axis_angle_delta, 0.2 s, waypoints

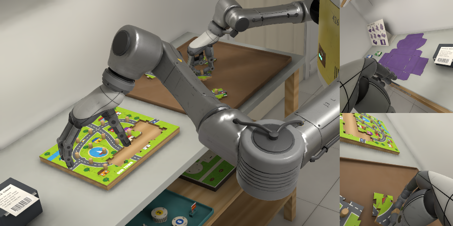R 383 -533 859, 0 0 -100, 100 5 0, 0, tips 18 39 122, 19 63 124, 7 47 73, -11 45 66. L 694 222 1112, -1 0 -100, -97 -26 0, 104, tips 9 10 133, 25 -112 135, 6 -113 135, -11 -113 131. Base. Camera 569 1200 1764, -3 -85 -52, -99 9 -10

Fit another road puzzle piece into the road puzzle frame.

right position: 3.8 3.8 0.1; rotation: 0.01 -0.08 -1.00 7.5; thumb: 0.0 0.4 -0.1; index: 0.0 -0.4 -0.1; middle: 0.0 0.0 0.0; ring: 0.0 0.0 0.0
left position: 0.0 0.0 -0.1
base: 0.0 0.0 0.0
